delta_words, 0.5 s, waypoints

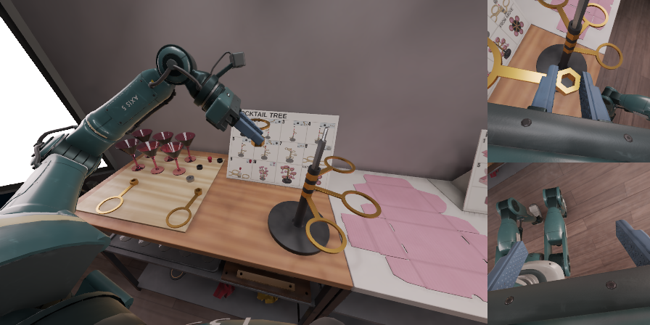R 305 190 -26, 0 100 0, 90 0 -43, 110. L 32 163 350, 75 67 -2, -3 0 -100, 27. Base. Head 25 34. Camera 496, 0 56 83, 100 0 0

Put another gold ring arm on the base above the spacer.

R right 0 L right 112 up 63 near 11 ccw 3 close 27 B500500500
